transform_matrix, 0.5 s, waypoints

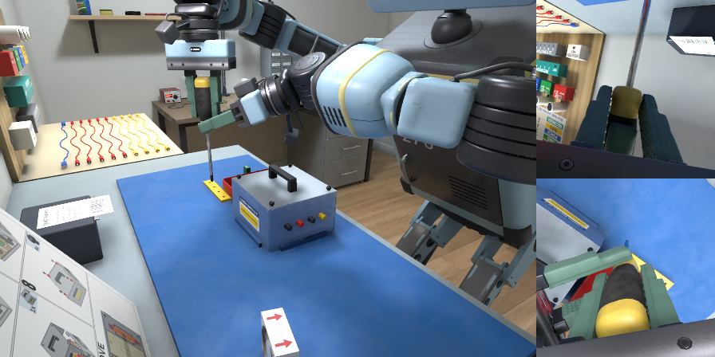R 589 -136 226, 1 2 -100, 78 -63 -1, 29. L 586 -134 202, 71 -58 -39, 63 77 -1, 26. Base. Camera 779 472 365, -42 -81 -40, -88 47 -1
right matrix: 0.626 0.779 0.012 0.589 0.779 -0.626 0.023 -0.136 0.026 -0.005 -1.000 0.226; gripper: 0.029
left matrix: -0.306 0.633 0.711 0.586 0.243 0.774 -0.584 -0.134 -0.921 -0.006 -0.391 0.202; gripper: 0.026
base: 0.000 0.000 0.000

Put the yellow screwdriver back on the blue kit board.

right matrix: 0.627 0.779 0.011 0.589 0.779 -0.627 0.023 -0.137 0.024 -0.006 -1.000 0.226; gripper: 0.070
left matrix: -0.306 0.632 0.712 0.586 0.243 0.775 -0.583 -0.133 -0.920 -0.005 -0.391 0.202; gripper: 0.000
